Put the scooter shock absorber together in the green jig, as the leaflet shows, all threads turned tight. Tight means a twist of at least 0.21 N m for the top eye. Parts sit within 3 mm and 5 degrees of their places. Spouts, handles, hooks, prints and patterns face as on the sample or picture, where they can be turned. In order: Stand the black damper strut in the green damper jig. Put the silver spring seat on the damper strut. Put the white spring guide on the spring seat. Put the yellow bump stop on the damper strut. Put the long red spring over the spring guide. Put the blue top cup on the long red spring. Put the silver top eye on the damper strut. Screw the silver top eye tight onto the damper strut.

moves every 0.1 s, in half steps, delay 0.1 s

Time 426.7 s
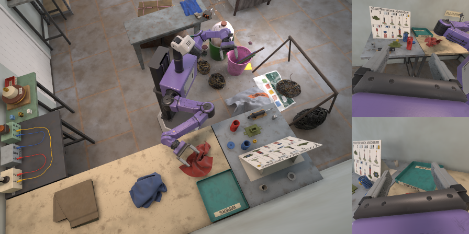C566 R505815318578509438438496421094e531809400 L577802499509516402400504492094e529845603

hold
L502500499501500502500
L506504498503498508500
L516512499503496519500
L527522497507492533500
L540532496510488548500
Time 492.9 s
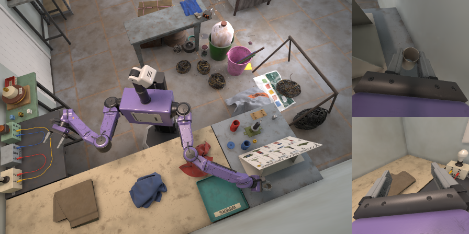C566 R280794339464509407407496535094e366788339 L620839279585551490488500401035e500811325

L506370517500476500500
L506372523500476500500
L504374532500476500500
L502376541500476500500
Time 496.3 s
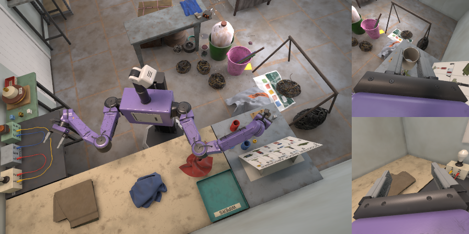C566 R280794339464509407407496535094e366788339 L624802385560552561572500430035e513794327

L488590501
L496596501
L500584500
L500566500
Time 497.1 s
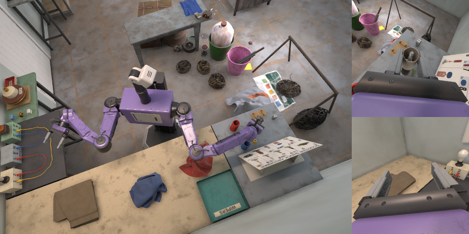C566 R280794339464509407407496535094e366788339 L621825385560552562572500431035e509808326

L500560500e497522503
L500572500
L500570500
L500560500
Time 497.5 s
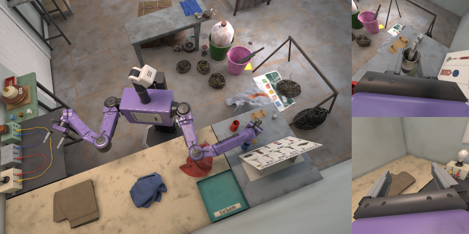C566 R280794339464509407407496535094e366788339 L621835385559552562572500431035e508812327

L500544498
L500532500
L500518500
hold
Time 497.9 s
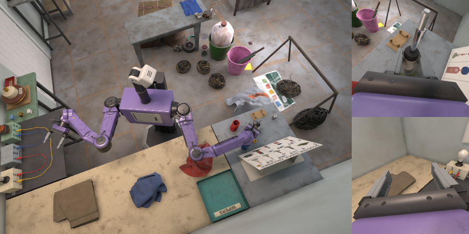C566 R280794339464509407407496535094e366788339 L621845385559552562572500431035e508817328

hold
hold
L500500500500500500521
hold
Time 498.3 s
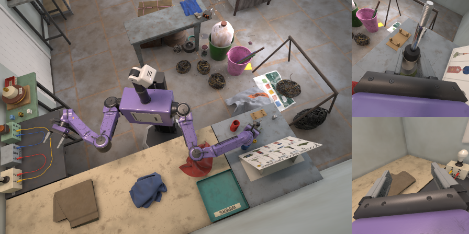C566 R280794339464509407407496535094e366788339 L621846385559552562572500431036e508818328

L500500500
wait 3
L489494488
L475488475
L456472456
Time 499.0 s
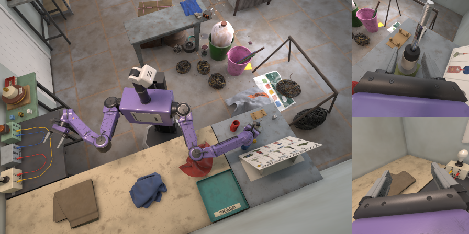C566 R280794339464509407407496535094e366788339 L621846384559552562572500431056e507818328

L443458446500502500500
L448440458500512502500
L464428478499522502500
L483410504499534502500
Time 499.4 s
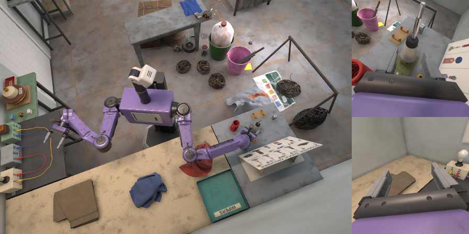C566 R280794339464509407407496536094e366788339 L612839376561552560570500429056e497815325

L493396520499540502500
L495386528499544502500e484320510
L496382532500544502500e488300534
L495382530500546502500e487296561
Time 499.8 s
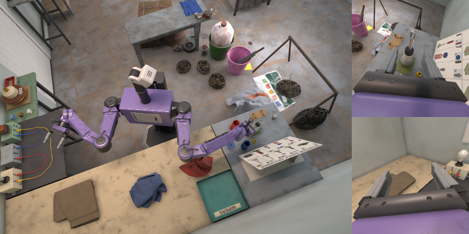C566 R280794339464509407407496536094e366788339 L610822378572554544552500415056e492792324

L496382532501546504500e484312583
L493384531499546504500e480332600
L493384531500546502500e478358609
L493384529500546502500e477382613
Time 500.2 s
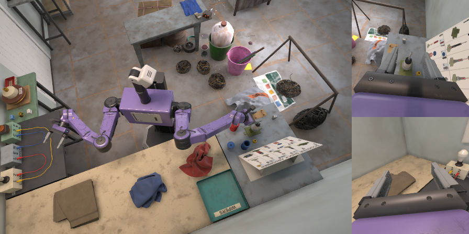C566 R280794339464509407407496536094e366788339 L609801383580555523527501404056e489758337

L493384529500544502500e479404611
L492388527499542502500e484424605
L492396527499540502500
L493418522499532502500
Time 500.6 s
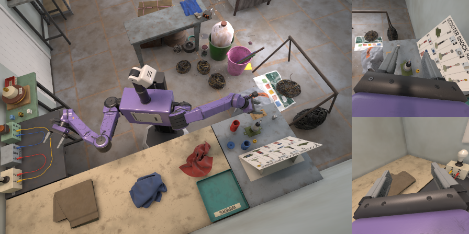C566 R280794339464509407407496535094e366788339 L607781388582557500500500400056e485740356

L496442516500524502500
L498468507
hold
hold
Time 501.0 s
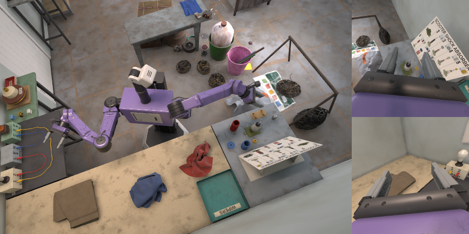C566 R280794339464509407407497535094e366788339 L606769392581558486483500401056e485734367

hold
hold
hold
B498500495
B495500486
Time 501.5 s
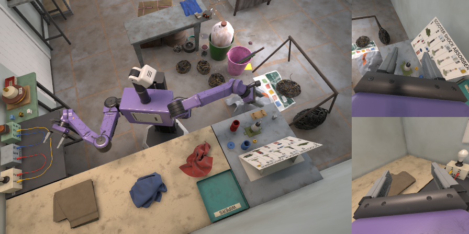C566 R280794339464509407407496535094e366788339 L606768391581558486483500401056e484734367

B491500474
R497500505 L499498502 B487500462
B483501452
R497500505 L498498501 B480501443
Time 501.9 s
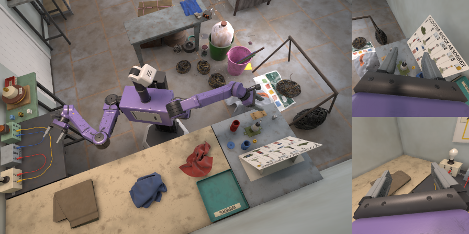C566 R275794351459510409409496541094e361788346 L605768384580558481477500403056e482734367

L499500498 B477501436
B475502430
R502498504 L502502499500502500500 B473502423
L500500500 B472502418
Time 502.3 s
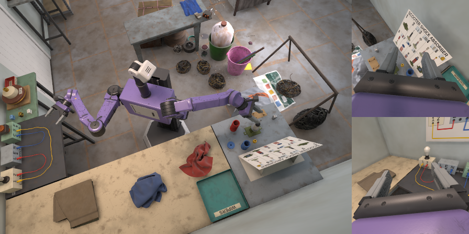C566 R267795388444510418417496556094e351788368 L597768362575558468461500408056e473734368

B470502416
B469503414
B469503414
B470503416
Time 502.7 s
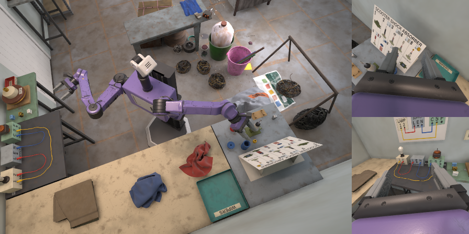C566 R267794440426509433433497574094e343788400 L581768337565557451439500420056e462734371

R500500500 B471502420
B473502424
B475502429
B477502434
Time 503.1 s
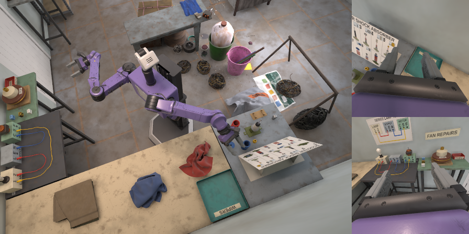C566 R279794488413509452451497587094e344788433 L561768316552557437423500436056e453734377

L500500500 B479502443
R499500497 L502500501 B483501452
B487501463
L503502499 B490501473
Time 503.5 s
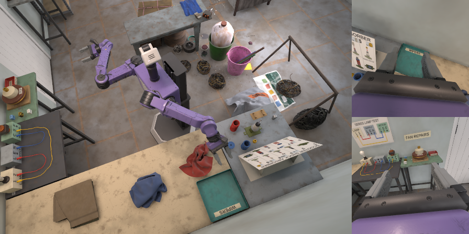C566 R294794522406509467467497594094e348788456 L544768304541557429413500450056e447734382

R498500495 B494501483
R498500495 L502500501500498500500 B496501493
L502500501 B493501501
B483501505
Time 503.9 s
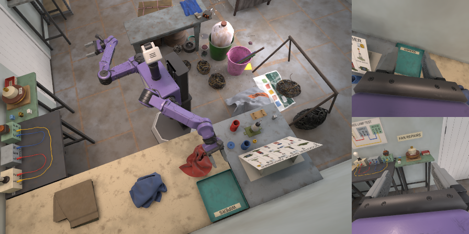C566 R300794531404509472472496596094e351788462 L538768302537557427411500455056e446734384

R504498502 B471500511
B459500518
B449499523
R506496501 L509500504 B441499524
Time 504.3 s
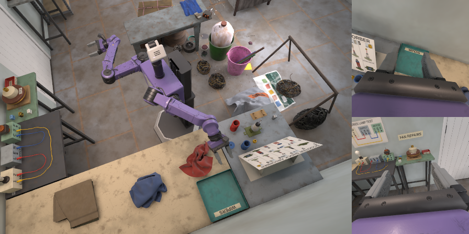C566 R306795533405510471470496595094e360788465 L549768308539557428412501452056e455734389

B435499526
B431498527
B428498528
B428498528
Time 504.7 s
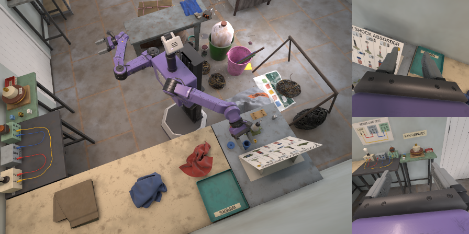C566 R324794537407509465465496593094e382788473 L581768327543558431415500447056e482734403

B429498526
B433498526
B439498523
B448498518
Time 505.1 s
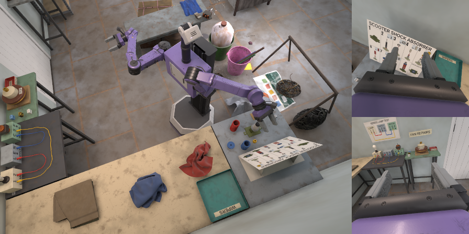C566 R344794542410509458458496591094e405788482 L615768352548558434419500441056e510734420

R496502500 L495500497 B457499515
B467499510
B478499507
B489499504
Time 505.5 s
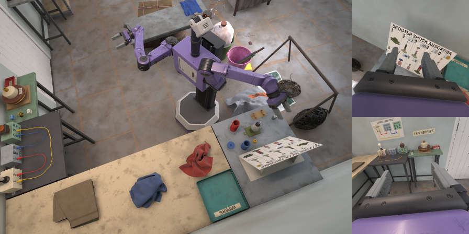C566 R356794547412509454454496589094e420788489 L635768369551558436422500438056e527734432

B497499504
B501499510
B501499522
B500499533
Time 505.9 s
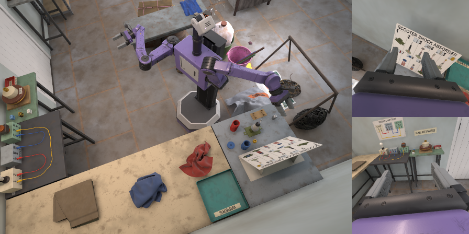C566 R357794545413509452452496588094e422788489 L639768373552557437423500436056e531734433

R503498500 L506500502 B500499544
L506500502 B500499552
R500500497 L502500501 B500499561
B500499567
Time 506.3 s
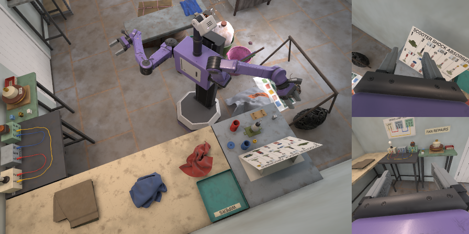C566 R354794526418509443442496582094e425788477 L654768387559558443431500428056e539734434

R501500499 B500499574
L503500503 B500499579
R502498499 B500499583
B500499585
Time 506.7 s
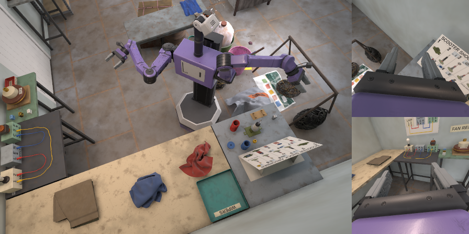C566 R354794491432509428427496568094e434788458 L676768415569557457447500415056e554734439

B500499587
R500500500 B500499588
L501500502 B501499587
B501499584
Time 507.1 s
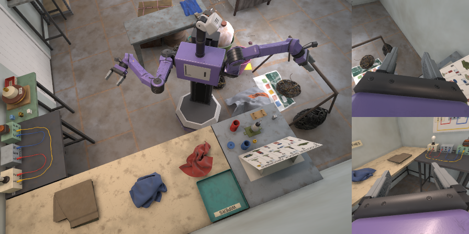C566 R363794450451509413413496549094e449788438 L694768454578558474469500405056e570734448

B501499580
B500499576
B500499569
B501499562
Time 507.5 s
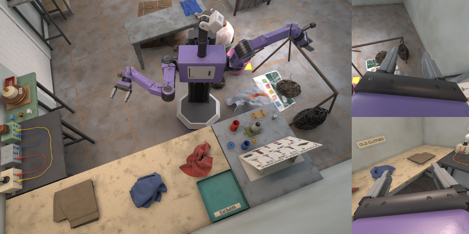C566 R381794414472509405404496528094e467788422 L702768494581558493491500400056e583733460

R498500502 L500500498 B501499554
B501499546
B500499537
R498500502 B501499526
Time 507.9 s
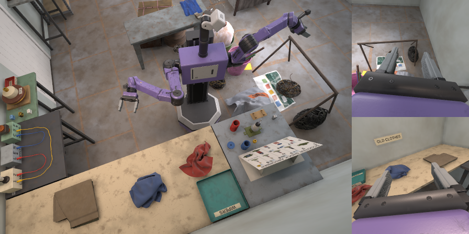C566 R398794393487509401401496512094e482788414 L703768522582558506507500400056e590734470

L498498500 B501499516
R496500504 L498498496
hold
hold
